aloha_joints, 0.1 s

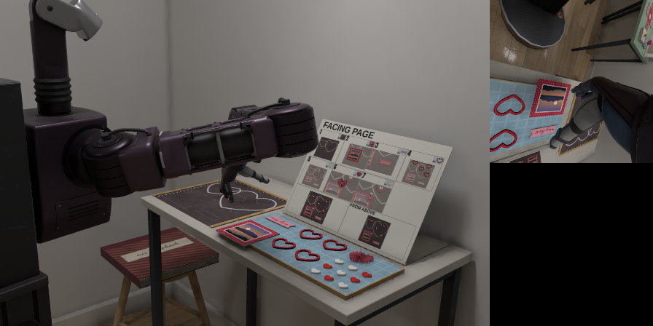R joints 108 49 -107 117 95 -57 -74, 479 -111 148, 66 -9 -75, -49 70 -52, 81, tips 13 -10 103, 18 89 104, 3 90 105, -11 90 102, -24 88 86. Torso joints 598. Base. Camera -440 -921 564, 72 64 -27, 67 -74 1
[1.892, 0.853, -1.876, 2.043, 1.652, -1.000, -1.293, 1.00, 0.013, -0.010, 0.103, 0.018, 0.089, 0.104, 0.003, 0.090, 0.105, -0.011, 0.090, 0.102, -0.024, 0.088, 0.086, 0.598, 0.000, 0.000, 0.000]

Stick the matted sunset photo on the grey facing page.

[1.950, 0.860, -1.956, 2.046, 1.692, -1.004, -1.323, 1.00, 0.013, -0.010, 0.103, 0.018, 0.089, 0.104, 0.003, 0.090, 0.105, -0.011, 0.090, 0.102, -0.024, 0.088, 0.086, 0.598, 0.000, 0.000, 0.000]
